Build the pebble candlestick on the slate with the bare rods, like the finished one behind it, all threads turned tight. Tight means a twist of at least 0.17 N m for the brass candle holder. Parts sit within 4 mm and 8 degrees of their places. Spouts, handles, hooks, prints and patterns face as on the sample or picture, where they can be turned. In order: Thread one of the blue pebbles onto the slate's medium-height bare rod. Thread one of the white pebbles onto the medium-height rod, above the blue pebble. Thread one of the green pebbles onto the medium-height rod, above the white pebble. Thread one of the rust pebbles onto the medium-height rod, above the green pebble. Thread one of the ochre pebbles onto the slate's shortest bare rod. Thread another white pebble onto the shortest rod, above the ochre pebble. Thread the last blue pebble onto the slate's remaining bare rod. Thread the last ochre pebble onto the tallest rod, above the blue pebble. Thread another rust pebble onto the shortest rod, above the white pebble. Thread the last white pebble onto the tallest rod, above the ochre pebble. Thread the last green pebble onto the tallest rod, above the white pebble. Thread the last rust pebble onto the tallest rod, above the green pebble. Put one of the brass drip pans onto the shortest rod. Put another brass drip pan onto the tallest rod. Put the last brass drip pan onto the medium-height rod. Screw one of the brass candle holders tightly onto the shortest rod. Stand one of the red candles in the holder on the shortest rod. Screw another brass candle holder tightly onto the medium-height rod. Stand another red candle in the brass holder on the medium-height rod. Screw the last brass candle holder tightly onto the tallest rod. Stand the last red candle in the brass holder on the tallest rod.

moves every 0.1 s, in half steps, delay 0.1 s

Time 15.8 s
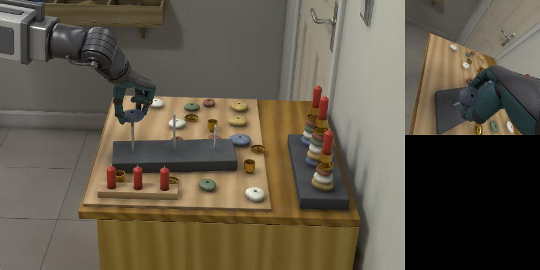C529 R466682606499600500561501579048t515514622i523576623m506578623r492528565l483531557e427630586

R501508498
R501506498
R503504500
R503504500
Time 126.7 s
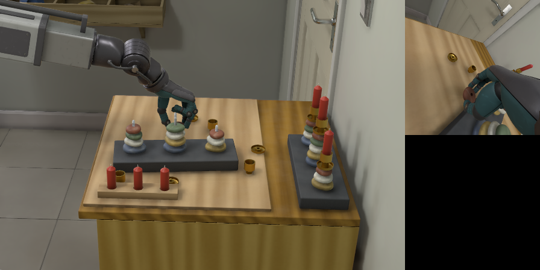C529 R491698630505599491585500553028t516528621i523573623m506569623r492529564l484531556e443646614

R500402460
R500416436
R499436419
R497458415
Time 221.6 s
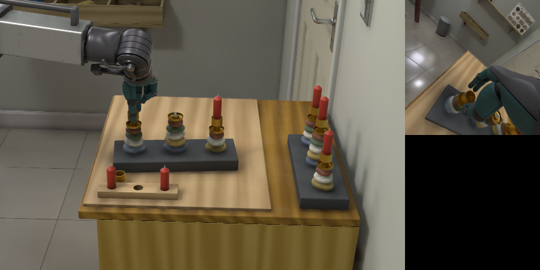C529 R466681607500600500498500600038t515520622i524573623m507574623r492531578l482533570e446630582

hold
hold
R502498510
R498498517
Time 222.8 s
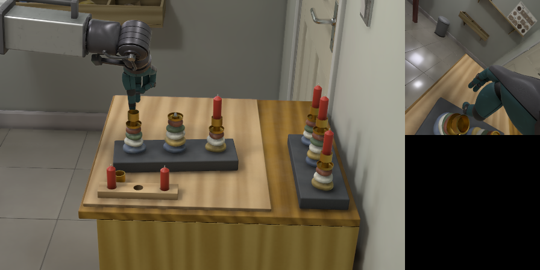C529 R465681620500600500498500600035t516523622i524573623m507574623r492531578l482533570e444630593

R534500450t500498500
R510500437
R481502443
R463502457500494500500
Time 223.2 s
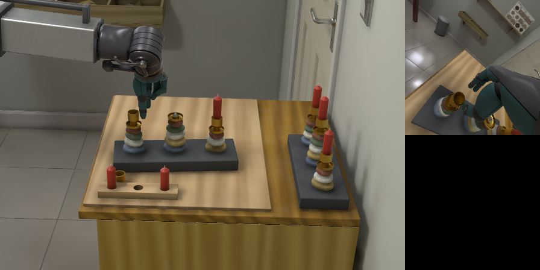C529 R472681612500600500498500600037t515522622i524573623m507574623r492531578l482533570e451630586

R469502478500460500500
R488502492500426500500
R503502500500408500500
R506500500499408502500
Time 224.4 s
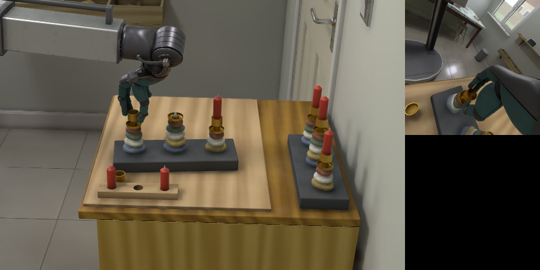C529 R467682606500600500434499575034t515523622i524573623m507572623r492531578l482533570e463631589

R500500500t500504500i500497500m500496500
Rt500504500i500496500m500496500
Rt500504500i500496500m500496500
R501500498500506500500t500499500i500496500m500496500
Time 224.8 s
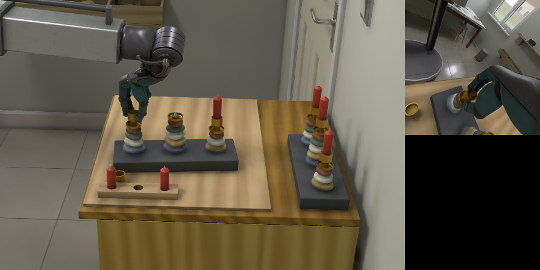C529 R467682606500600500434500575024t515528622i524567623m507566623r492531578l482533570e463631589

R501500498500540500500t500501500i500499500m499500500
R501500498498578499500t501512496i499496499m499495498r500500498l501499499
R500500497500598500500t502522492i498490498m499490496r500499496l501499497
R498500499500604500500t503527488i498486496m500487494r500499496l502499496
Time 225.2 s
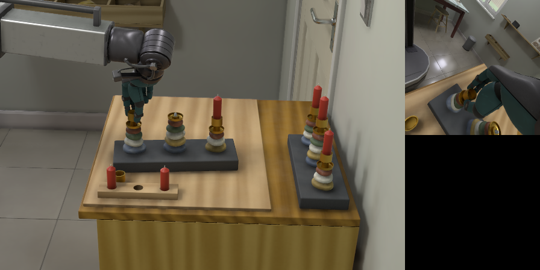C529 R467682606500600500466500594020t515530622i524566623m506565622r492531577l482532569e457631585

R500500500500604500500t503526489i498486496r500499496l502500496
R499498502498604499500t503526489i498485496m500487495r500499496l502500496
R500498500498604499500i498486496r500499496l501499496
R500498500498604499500t504527488r500499496l501499496
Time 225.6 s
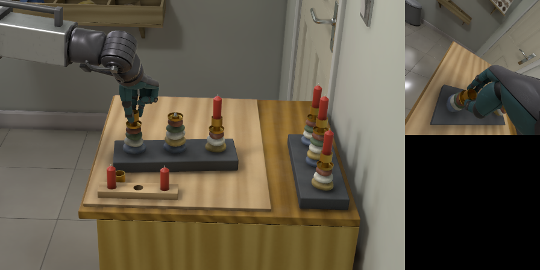C529 R466682606499600500530501596019t515531622i524565623m506563622r492530573l483531564e437631581

R500500500500604497500r500499496l500499496
R502500501498604499500t505527488r500499496
R500498503498604499500r500499496l500500498
R502498501497598497500r500500496l501501498
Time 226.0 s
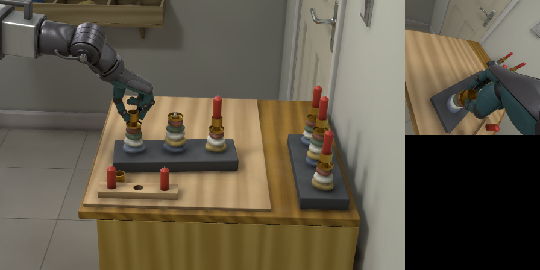C529 R466682606499600500586501550018t514531622i524564622m507564622r492529568l483530559e420630590

R502498501497572497500
R503498503498542499500
R503498500498518499500t508527488i498488497r500500497
R503498500
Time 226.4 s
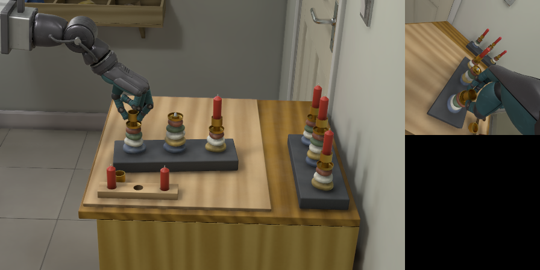C529 R466682606500600500600500498018t512531622i524564622m507564623r492528565l484531557e413630601

hold
R503498500500500500500
hold
R504498501500504500500t509528487l500500501
R503500503499526502500
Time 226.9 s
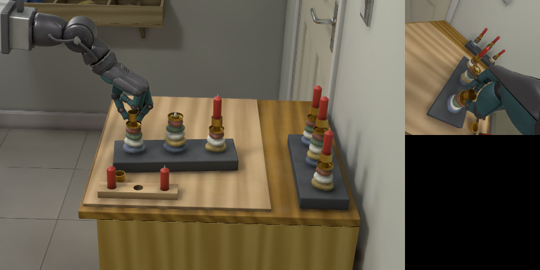C529 R466682606500600500600500498018t513531622i524564623m507564623r492528565l484531556e413630602

R503500503499546502500
R504498501500546500500
R504498501500532500500
R504498501498516499500
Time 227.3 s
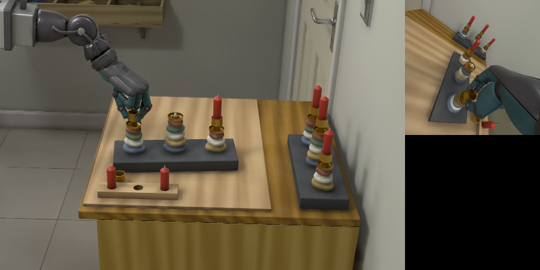C529 R466682606500600501596500471018t513531622i524564623m507564623r492528564l483531557e413630607

hold
Rt510528487i497488496
hold
R504498501499504502500
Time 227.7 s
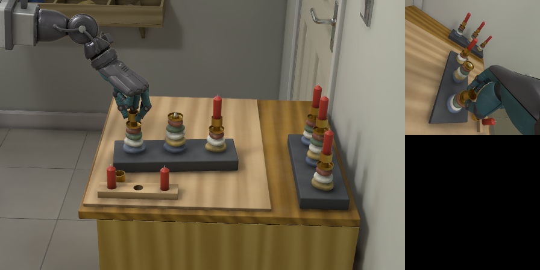C529 R466682606500600500594500467018t513530622i524564623m507564623r492528564l483531557e413630609

R503498500499516502500
R504498501500530500500
R504498501500532500500
R504498501500528500500
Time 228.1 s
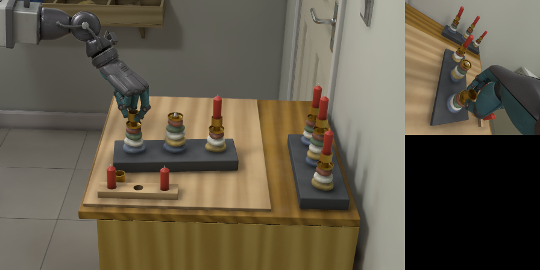C529 R466682606500600500590500457019t514531622i524564622m507564623r492528564l483531557e414630611

R504498501500516500500t511528487m499486494
hold
hold
R504498501499516502500
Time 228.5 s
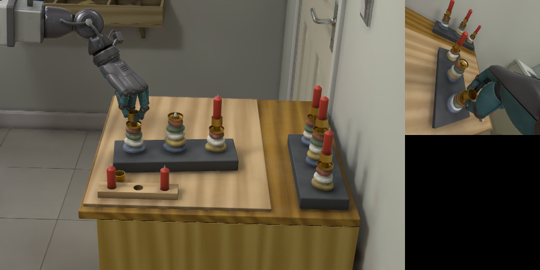C529 R466682606500600500584500446018t514531622i524564622m507564623r492528564l483531557e416630614

R504498501499530502500
R504498501500524500500
hold
hold
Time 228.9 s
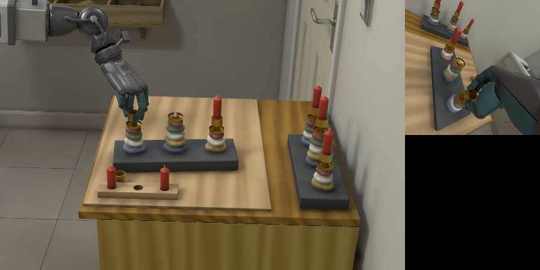C529 R466682606500600501576500435019t514531622i524564622m507564623r492528564l483531557e418630617

Rt509522491i498490497m499489495
R504496501t503508498i499497500m500496499r500500499
R504494501t500499500i500501500m500501500r500500501l499500500
R503492500r499500500l500500499
R503480500499494502500t501500500i500501500r500500499l501500500
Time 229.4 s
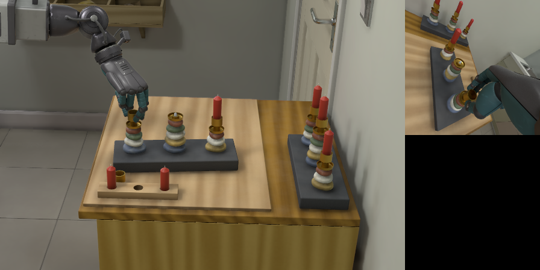C529 R466682606500600501576500435022t512528622i524566623m507566623r492528565l482531556e418630617

R501470496499486502500t501500500i500501500m500500499r500500499l501500500
R496474478500476500500t501498499i500503500m500502499
R489486458500468500500t501493499i500507500m500506500r500500503l500500502
R487500448500466500500t501492500i500510501m500508501r500499505l500500508
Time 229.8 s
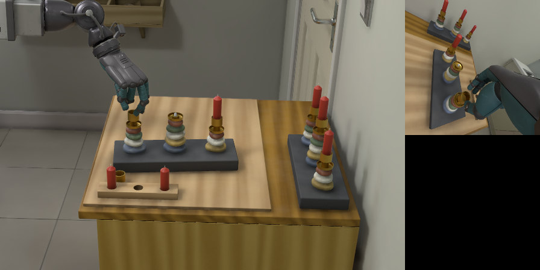C529 R466677605500600500582500443024t514528622i524567623m507566622r492528564l483531556e416626614

R488510450500464500500i500507500r499502508l500500506
R490516454500464500500i500503500m500503500r499501506l499501509
R490518457500464500500t501500500l499501505
R489518458503466500500i500499500r500501503l500501504
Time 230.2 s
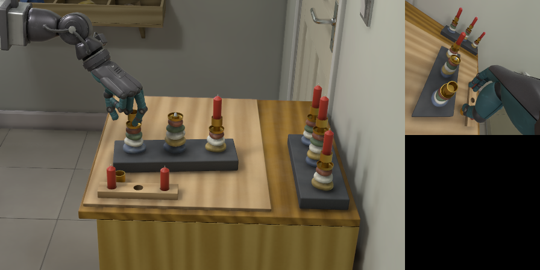C529 R463679594500600500595500469040t514520622i524576623m507574623r492529573l482531565e411627600

R490516460503466500500i500498500r500501503l500501502
R490516460500466500500l500501502
R489518458500464500500r500501502l500501502
R487520457500464500500l500500503
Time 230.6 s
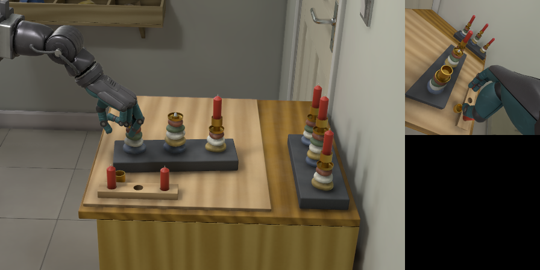C529 R461682585500600500600500493039t515521622i524574623m507574623r492530576l482532568e408630588

R490522454500464500500r500501501
R490524451500466500500
R488526450500468500500
R490526460500474500500
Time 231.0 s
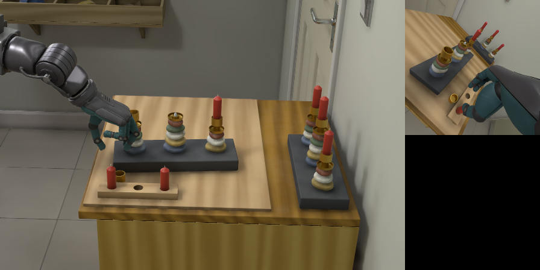C529 R458687575500600501598500518039t515521622i524574623m507574623r492531578l482532570e407633575

R494524473500482500500
R496516486499490502500
hold
hold
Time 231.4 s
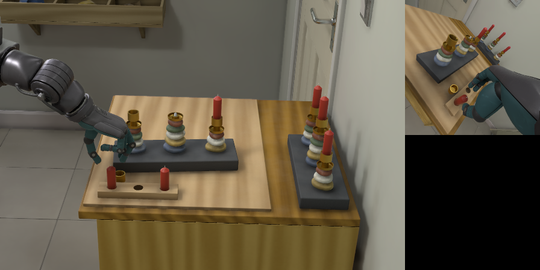C529 R457691571500600500596500529039t515521622i524574623m507574623r492531578l482532570e407637566

R503500500
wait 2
R502514501t500503500i500497500m500496500
R502530501t500504500i500496500
R503536500t500501500i500499500m500499500
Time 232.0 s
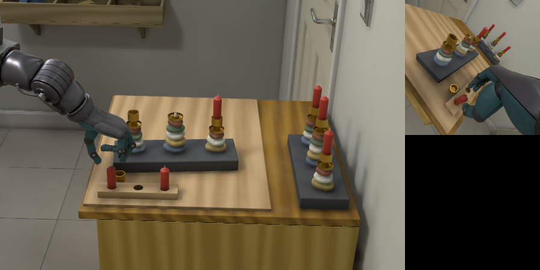C529 R457692570500600500596500529037t515521622i524573623m507573623r492531578l482532570e408638566

R501534498t500507499i500497500m500497499r500500499l501500499
R501526498t500500501i500499500m500499500r499500500l501500500
R500518500t500502500i500498500m500498500
R502510501t501512497i499493499m499493499r500499497l501500498
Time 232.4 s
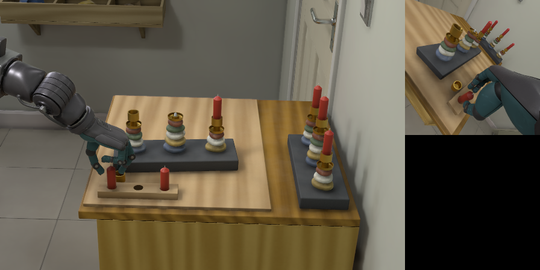C529 R457699570500600500596500529029t515526621i524570623m507570622r491531578l482532570e408643566

Rt499500500i500499500m500500501r501500500l500500501
Rt499497501i500502501m500502501
Ri501504501r500500501
Rt500500501i500498500m500497500
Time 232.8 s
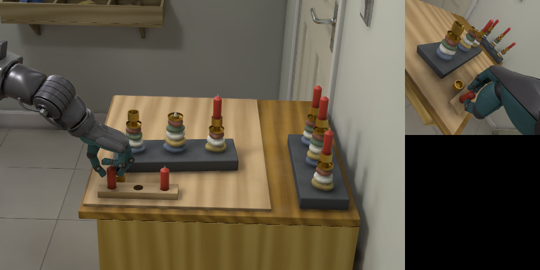C529 R457700571500600500596500529025t515528621i523568623m506568623r492531578l482532570e408644566

Rt500505500i500494499m500494499
Rt500506500i500491499m500494500
Rt500506500m500495500
Rt500505500m500495500
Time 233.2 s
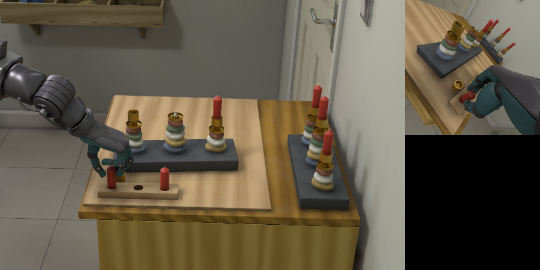C529 R457700570500600500596500529018t515530622i524564623m506564623r492531578l482532571e408644566

Rt501500500i500501501m500494500
Rt501505498i499498500m500498499r500500499
Rt501513495i499495499m500495497r500499496l501500497
Rt501515495i499494499l502499496
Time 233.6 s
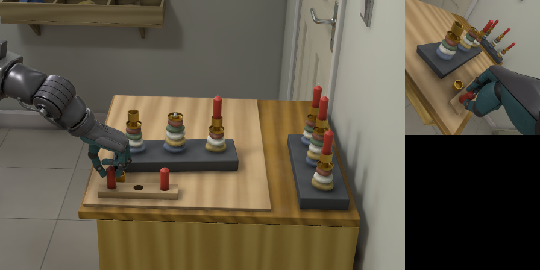C529 R457700570500600500596500529015t515531623i524562623m506561624r492531578l482532571e408644566

Rt501513495m499494497r500499496
Rt501513495i499494498m499492497r500499496l502500496
Ri499493498r500499496l502500496
Rt501513495r500499496l501499496
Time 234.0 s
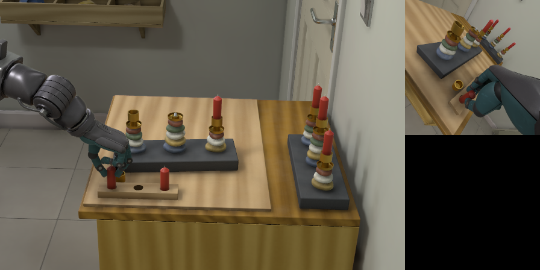C529 R457700570500600500596500529012t515534622i524561623m506561623r492530574l483531566e408644566

R501498498t501514495r500499496l501499496
R502486501r500499496l500500496
R502472504t502515495r500499496
R505456518i499492498m500492497r500499496l500500498
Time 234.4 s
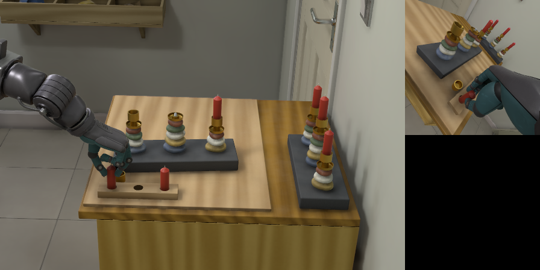C529 R457699570500600500596500529012t515533622i524561622m506561623r492529570l484530561e408643566

R511442533r500500496l500501498
R516430551t502515494m500491496
R520424562t502516494i498492498
R522422569t502517494i498491498m500490496r500501498
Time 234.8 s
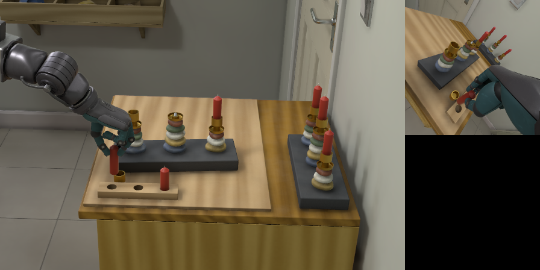C529 R458687577500600500596500529012t515534622i524560622m506561623r492528565l483531557e409634572

R522422572r500501498
R522422575m499490496
R522426575t502518493
R522436572502500501500
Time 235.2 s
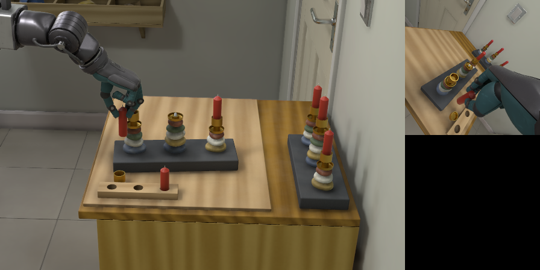C529 R462670592500600500596501529012t515533622i524560622m507560623r492529564l483531556e412621584

R521452567
R514486544
R506516521
R503520505
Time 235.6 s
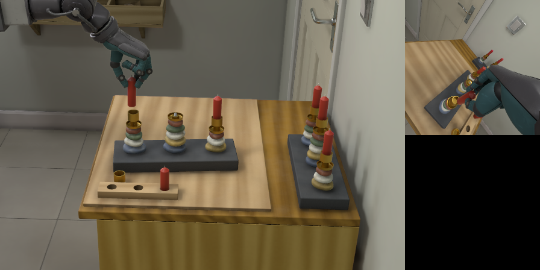C529 R466660605499600500596501529012t514533622i524559622m506560623r492529564l483531556e416613595

hold
R501502498
hold
hold
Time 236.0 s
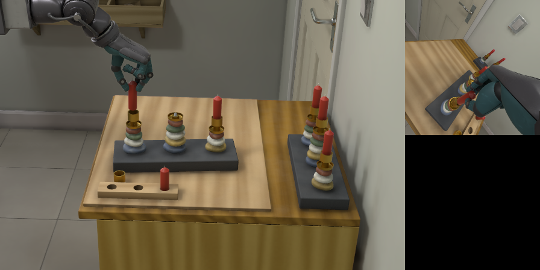C529 R466663606499600500596501529012t514533622i524559622m506560623r492529564l483531556e416615595

R501504498501500498500
R503508500504500498500
R503510500
R503510500
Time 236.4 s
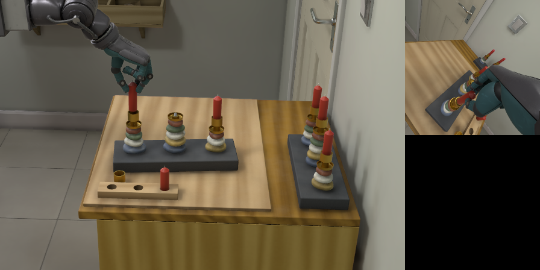C529 R466664606500600501596500529012t514533622i524559622m506560623r492529564l483531556e416616595

R501512498
R501514498
R501516498
R501518498
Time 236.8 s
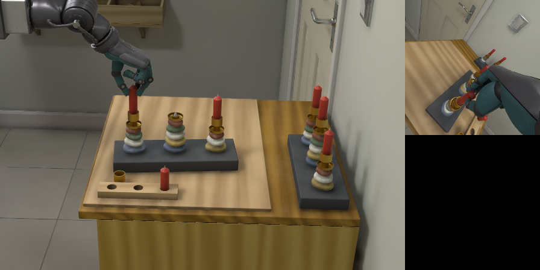C529 R466666606500600502596499529012t514533622i524559622m506560623r492529564l483531556e416618594

R501520498
R501522498
R503524500
R503522500
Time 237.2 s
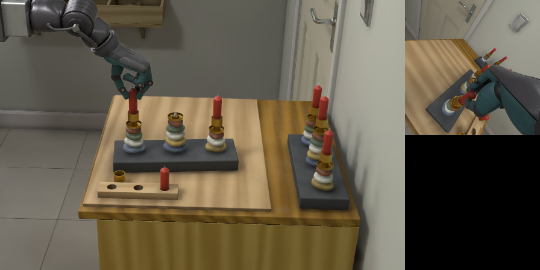C529 R466668606500600502596499529011t514533622i524559622m506560623r492529564l483531556e416620594

R501518498
R501514498
Rt504518494
hold
Rt503514495i499494498m500493497
Rt501505498i499498499m500498499
R500508500t499500500i500501500m500501500r500500501
Rt500499500r500500501
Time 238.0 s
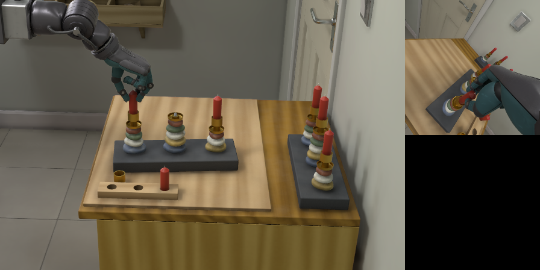C529 R466670606500600502596499529012t514532622i524559622m506560623r492529564l483531556e416621594

R501502498i500501500m500501500r500500499
R501484498t500499500m500501500r500500499
R501466496t500498500i500503501m500503500
R495458472500502500500t500494500i500508501m500506500r500500503l500499504
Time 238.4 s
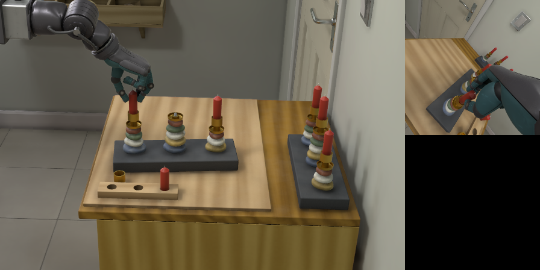C529 R466669606500600502596500529016t514531622i524561623m506562623r492529565l483531557e416620594

R488464444499504502500t501491500i500510500m500509500r499501507l500500504
R482492420499504502500i500509500m500508500r499501505l500500508
R481524409500504500500r499500503l500500505
R483558416498506499500r500501503l500500506
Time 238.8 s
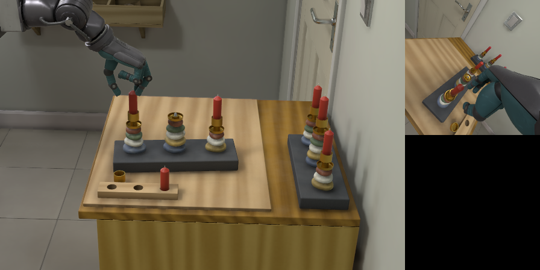C529 R464663596500600501596500527033t515523622i524571624m506571623r492530570l483531562e413615587

R486580432497506500500m500501500r500501503l500500505
R489596455497506500500r500501503
R494604473r500501503
R498602487499504502500l500501502
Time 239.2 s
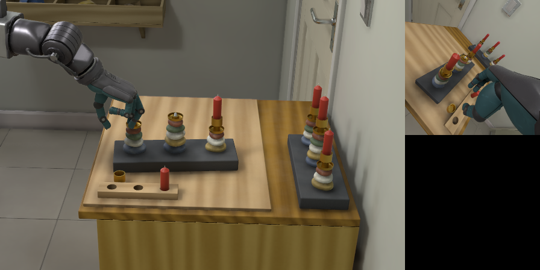C529 R461676583500600501597500524037t515521622i524574623m506573623r492531575l482531567e410627576

R500594494499504502500r500500502l500501502
R500572500
R502548501l500501502
R502524501
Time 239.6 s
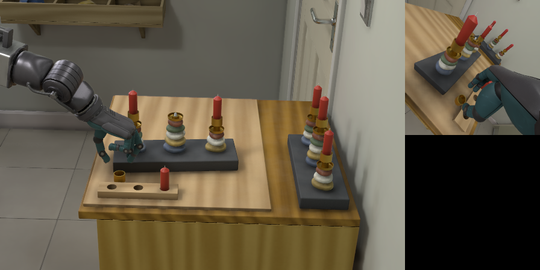C529 R460698580500600501598500521037t515521622i524574623m506573623r492531578l482531569e410642576

hold
hold
hold
R501514498
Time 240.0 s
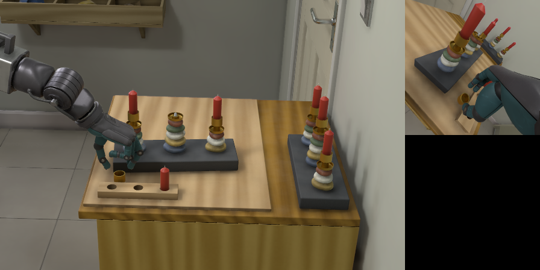C529 R460701580500600500598500521037t515521622i524574623m506573623r492531579l482532570e410645576

R501526498
R501530498
R503528500
R503522500
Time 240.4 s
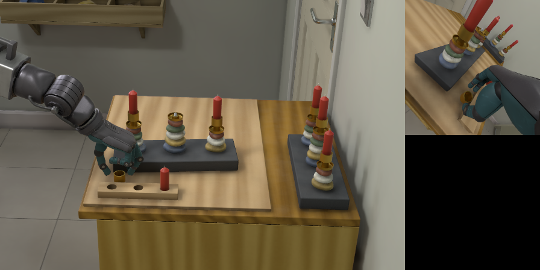C529 R460705580500600500598500521037t515521622i524574623m506573623r492531579l482532570e410648576

R500516500
R500508500
hold
hold
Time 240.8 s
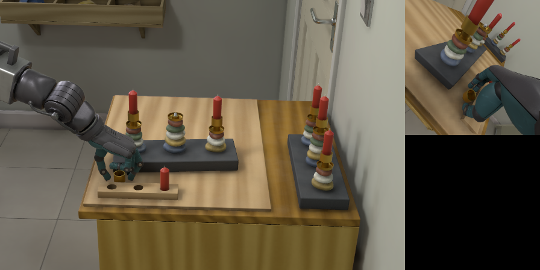C529 R460708580500600500598500521037t515521622i524574623m506573623r492531579l482532570e410651576

Rt500503500i500494500m500497500
Rt500505500i500493500m500495500
Ri500492500m500495500
Rt500504500i500493499m500495500
Rt500504500i500493499m500495500
